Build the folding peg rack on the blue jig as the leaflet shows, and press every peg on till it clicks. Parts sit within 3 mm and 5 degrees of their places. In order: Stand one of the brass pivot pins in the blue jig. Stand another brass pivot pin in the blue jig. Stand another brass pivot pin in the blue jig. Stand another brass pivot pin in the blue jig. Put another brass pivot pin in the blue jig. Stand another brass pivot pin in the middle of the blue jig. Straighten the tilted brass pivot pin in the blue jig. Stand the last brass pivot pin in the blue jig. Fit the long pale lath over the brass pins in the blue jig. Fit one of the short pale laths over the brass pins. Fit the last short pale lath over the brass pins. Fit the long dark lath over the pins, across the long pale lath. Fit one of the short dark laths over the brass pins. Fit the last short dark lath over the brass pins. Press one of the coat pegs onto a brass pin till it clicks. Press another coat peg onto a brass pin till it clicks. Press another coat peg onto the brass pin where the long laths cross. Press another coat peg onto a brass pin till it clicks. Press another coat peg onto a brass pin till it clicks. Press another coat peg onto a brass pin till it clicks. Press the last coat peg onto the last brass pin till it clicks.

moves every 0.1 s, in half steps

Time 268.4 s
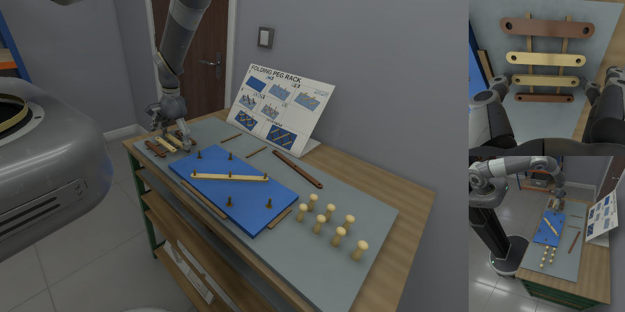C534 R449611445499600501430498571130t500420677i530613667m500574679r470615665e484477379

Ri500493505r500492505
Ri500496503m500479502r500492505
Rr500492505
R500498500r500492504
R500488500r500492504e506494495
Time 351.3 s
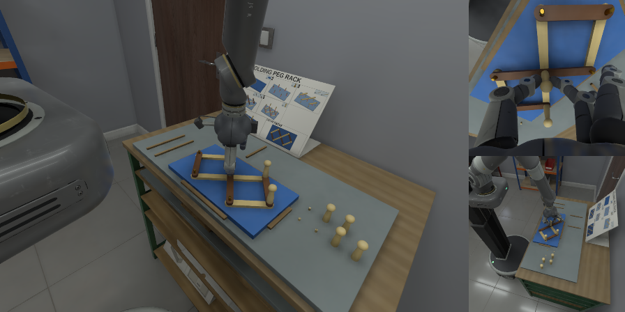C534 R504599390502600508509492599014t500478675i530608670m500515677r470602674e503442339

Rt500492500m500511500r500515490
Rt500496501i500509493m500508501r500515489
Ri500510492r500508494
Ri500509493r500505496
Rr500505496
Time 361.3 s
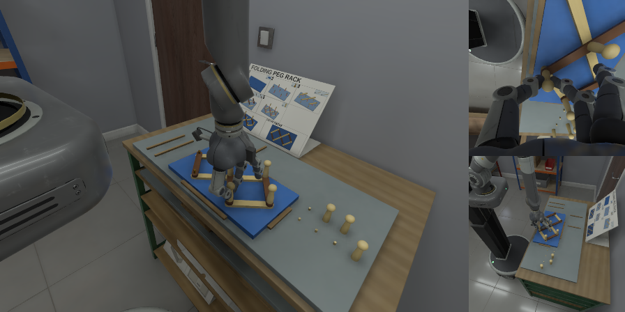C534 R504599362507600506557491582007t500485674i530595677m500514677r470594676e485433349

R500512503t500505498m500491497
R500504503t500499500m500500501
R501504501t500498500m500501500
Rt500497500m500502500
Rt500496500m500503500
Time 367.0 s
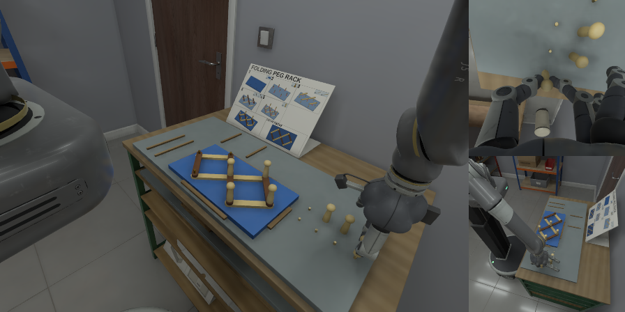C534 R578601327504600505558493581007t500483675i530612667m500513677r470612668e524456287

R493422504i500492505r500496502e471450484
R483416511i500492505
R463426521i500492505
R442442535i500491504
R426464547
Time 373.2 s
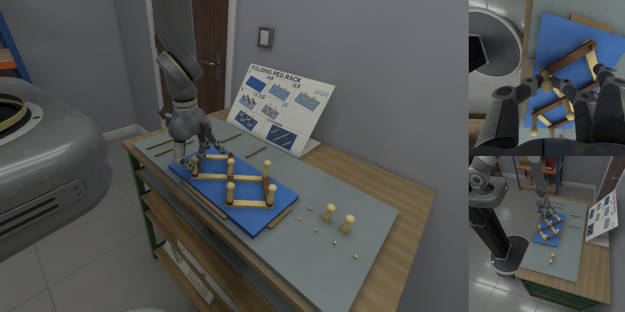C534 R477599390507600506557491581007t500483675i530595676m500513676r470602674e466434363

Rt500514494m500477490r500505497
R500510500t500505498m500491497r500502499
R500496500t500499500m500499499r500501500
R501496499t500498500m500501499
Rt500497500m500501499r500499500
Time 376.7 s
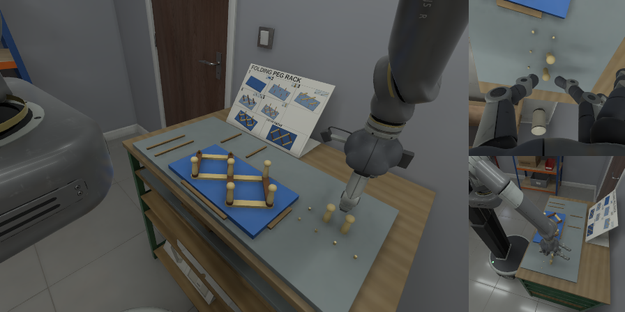C534 R576589347504600506558493581031t500472676i530624657m500526678r470614666e520449297

R539544486
R517538492
R504526499
R500512500
hold
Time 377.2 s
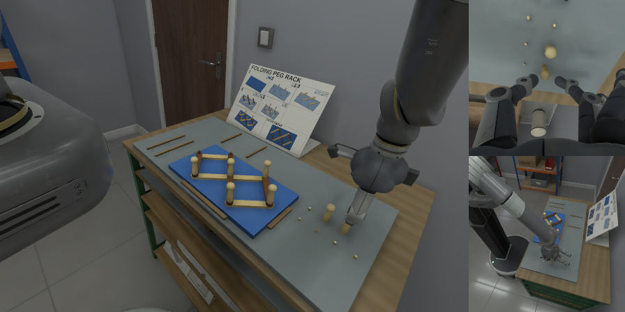C534 R579597346504600506558493581031t500472676i530624657m500526678r470614666e525457297

hold
hold
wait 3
R500510500
R500522500
R500534500
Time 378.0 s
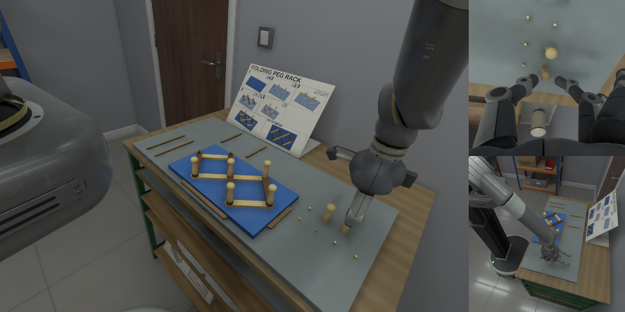C534 R579599346504600506558493581031t500472676i530624657m500526678r470614666e525458297

R500538500t500504500m500497500r500510491
R500534500t500505500m500496500
R500522500500500500500t500505500
R499512499t500505500m500496500
Rt500505500m500496500
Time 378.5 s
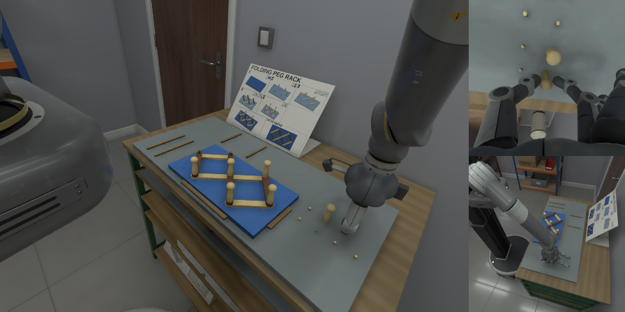C534 R579606346504600506558493581021t500477676i530624657m500522678r470619662e527463299

Rt500505500m500496500
Rt500505500m500496500
Rt500505500m500496500
Rt500505500m500496500
Rt500501500m500499500
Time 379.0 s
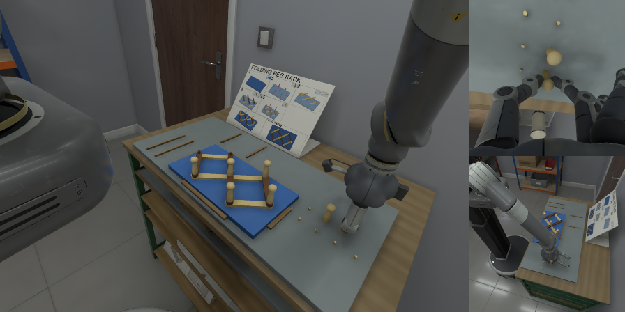C534 R579606346504600506558493581011t500483676i530624657m500517678r470619662e527463299

Rt500507497i500497503m500489496r500504496
R501498501t500515493i500494505m500477489r500501499
R500488500t500520490i500493506m500470484r500497503
R500476500i500492506m500471485r500495504
R500458500t500520491i500492506r500494504
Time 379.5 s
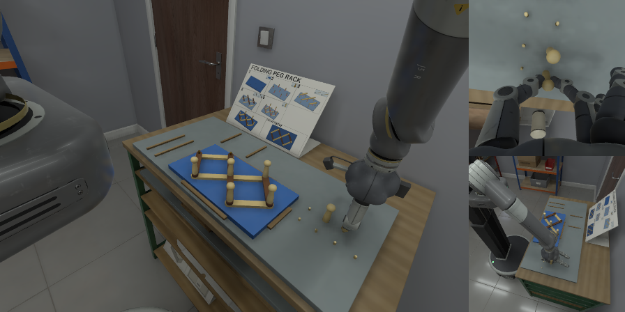C534 R579605346504600506558493581007t500484675i530618662m500515677r470616665e527461298

R499442501i500492506m500471485r500494504
R494426505i500492505r500496503
R487418512i500492505r500494504e471448489
R472424526i500492505r500495503e470450498
R456440541i500492505r500499501
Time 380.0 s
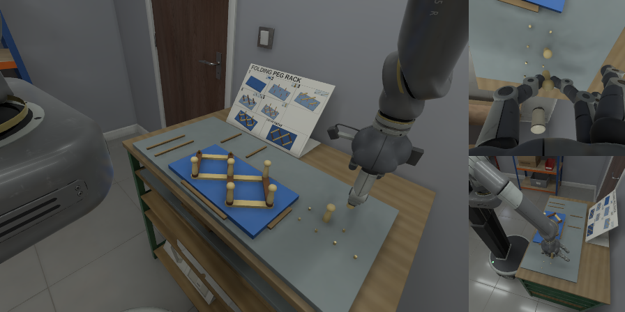C534 R576584349504600506558493581007t500485675i530605671m500515677r470606672e519448296

R442460558i500492504r500499500
R431480567
R427492568
R427498568i500497501r500496502
R427500568r500495503
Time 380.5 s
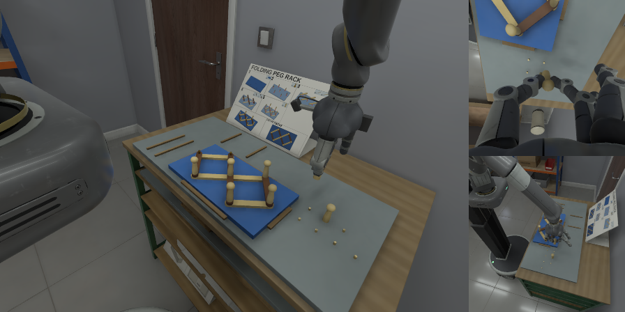C534 R557578367504600506558493581007t500485675i530596676m500515677r470604672e512439308

R429500570e483490543
R427500571r500496502
R427500571
R427498571
R426498570
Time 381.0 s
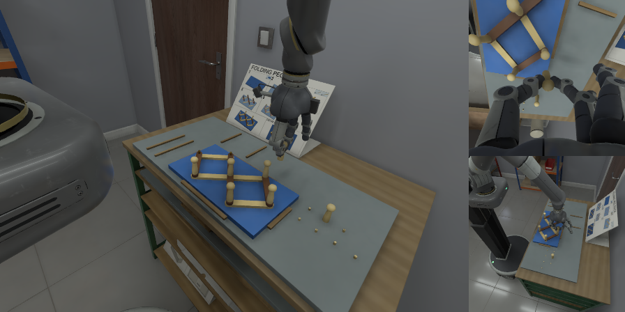C534 R539578385504600505558493581007t500485675i530595676m500515677r470598675e506436322

R426500570r500499500
R426502570e479504550
R427502568e480506549
R429506567r500498501e479510553
R434520564
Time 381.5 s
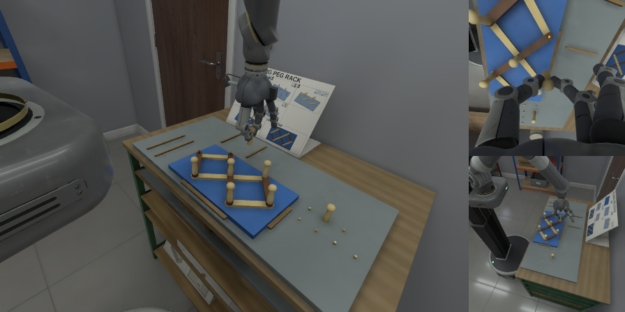C534 R518579404504600505558493581007t500485675i530595676m500515677r470596676e499437337

R442534558
R458546540
R477548522
R491538508
R499526501
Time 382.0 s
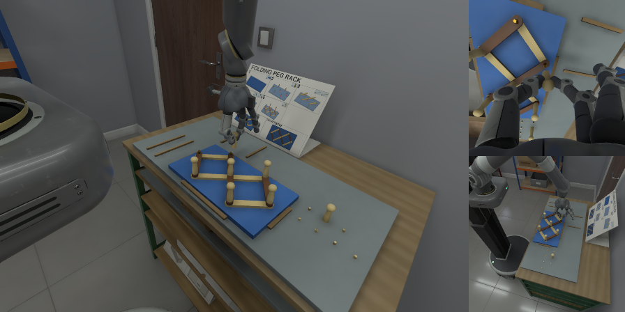C534 R506590416504600505558494581007t500485675i530595676m500515677r470595677e497445350

R500512500
hold
R499500499
hold
R500500500
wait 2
R501500499
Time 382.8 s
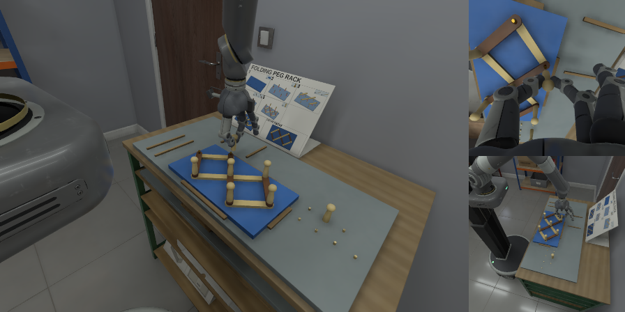C534 R506592416504600506558493581007t500485675i530595676m500515677r470595677e497446351

hold
R501500499
hold
hold
R494506503502500496500
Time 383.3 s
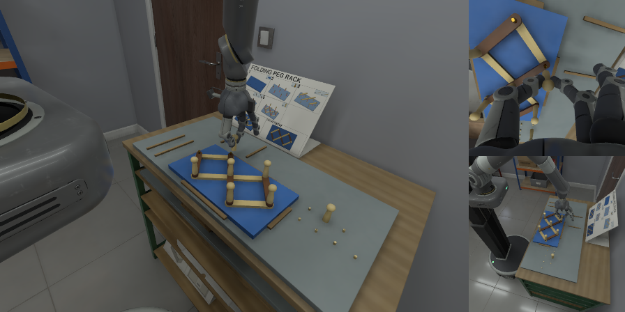C534 R507592416504600506558493581007t500485675i530595676m500515677r470595677e497446351

R486510505503500494500
R486512505503500494500
R493512501
R499510501
R501510499
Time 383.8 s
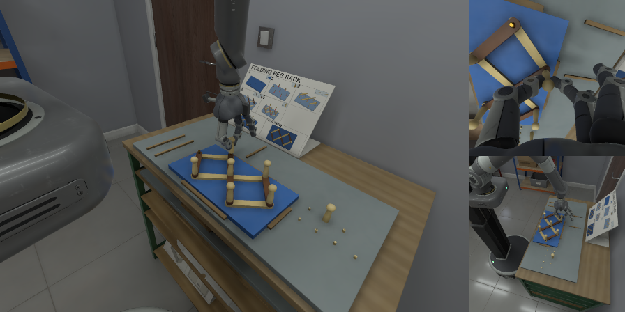C534 R504595417507599507558490581007t500485675i530595676m500515677r470595677e494446355

R501512499
R500514500
R500516500
R500518500
R500520500
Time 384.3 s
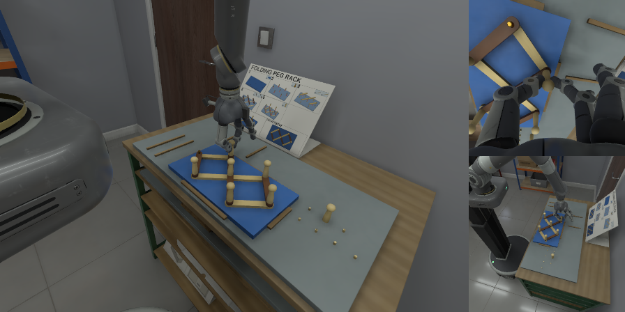C534 R504598416508599507558490581007t500485675i530595676m500515677r470595677e494448356

R500520500
R499516499
hold
R501516499
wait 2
R500516500
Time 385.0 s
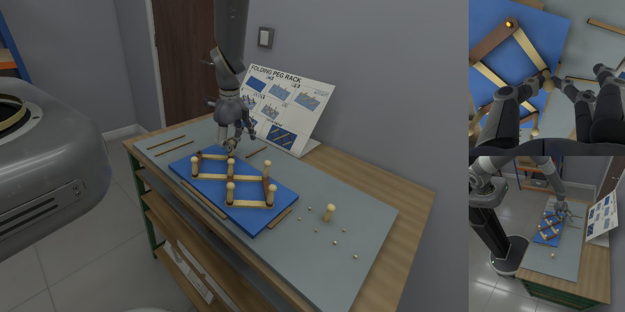C534 R504599417508599508558489581007t500486675i530595676m500516677r470595677e494448357

hold
R501516499
hold
R500516500
hold
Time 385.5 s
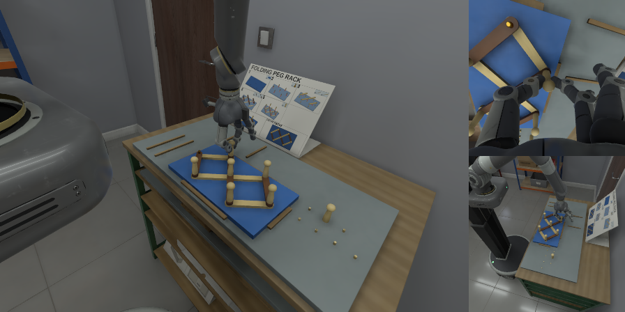C534 R504599417508599508558489581007t500486674i530595676m500516677r470595677e494448357

hold
hold
hold
hold
hold
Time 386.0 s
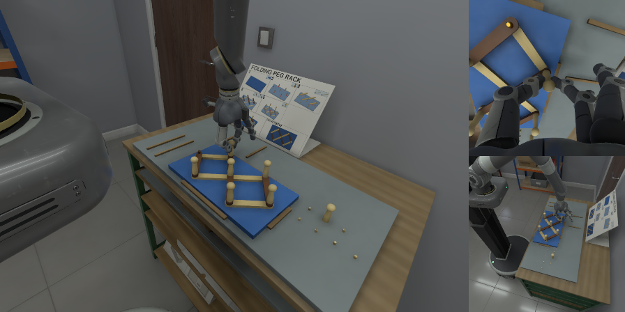C534 R504599417508599508558489581007t500486674i530595676m500516677r470595677e494448357

R501520499
Rt500514494m500477490
R501512499t500504498m500491497
R500504500t500499500m500499500e509504495
Rt500497501m500501500e507504496
R501504499t500497501m500502500
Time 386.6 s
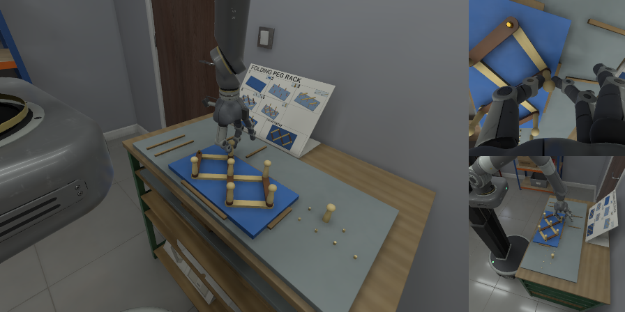C534 R504599417508599507558490581011t500484675i530595676m500518678r470595677e495449356

Rt500496500m500503499
Rt500489500i500514493m500508500r500515492
R500500500t500489501i500520489r500520488
Rt500492501i500520488m500504501r500520487
Ri500515489r500516489
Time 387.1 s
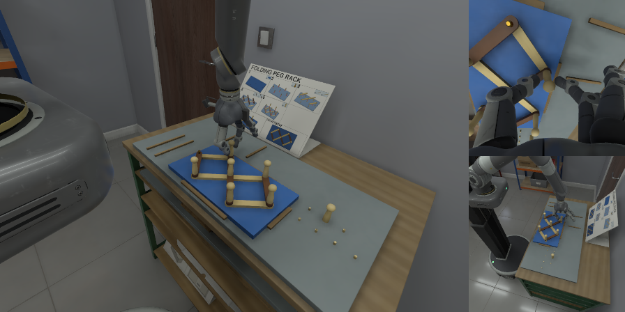C534 R504599416508599507558490581029t500473676i530613666m500526678r470612666e495449356

Ri500511492r500511492
R500494500i500507494r500507495
R500484500
R500470500i500502498r500501499
R501460499r500502498
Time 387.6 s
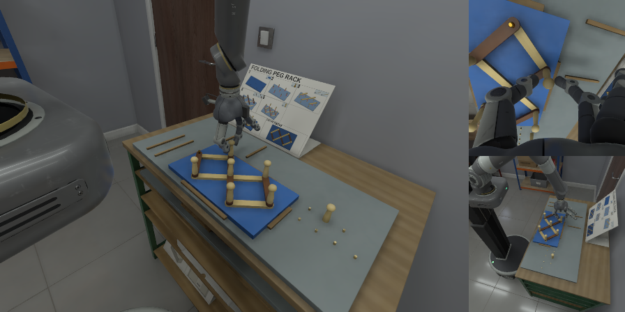C534 R504596417508599507558490581030t500472676i530624658m500526678r470623659e494446354

R510460490
R523468478
R542480460
R558486448
R567492437500500503500
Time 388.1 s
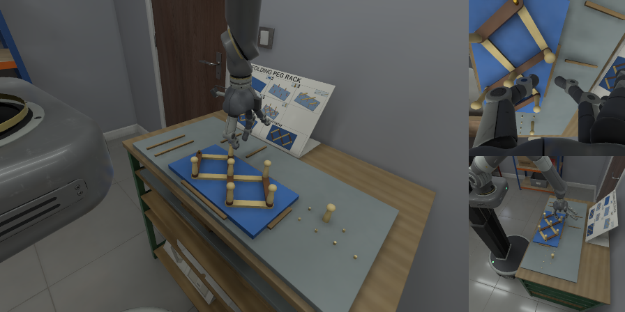C534 R511588410508599507557489581030t500472676i530624657m500526678r470623659e497440345

R573498432
R577500430499500501500e541502439
R576500429e540506438
R576500429499500501500
R574500430
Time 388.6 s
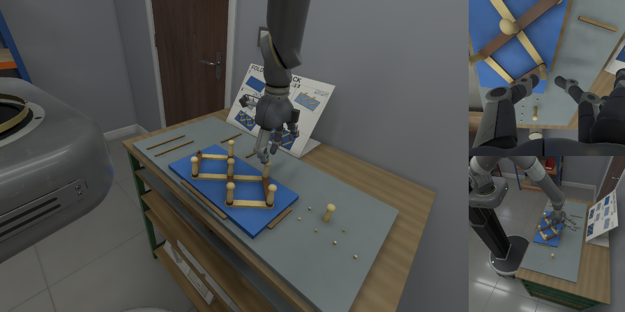C534 R534587389506600507557491581030t500472676i530624657m500526678r470623659e508440327

R576500429499500501500
R576502429
R576502429
R577500430
R573504432499500501500e527522444
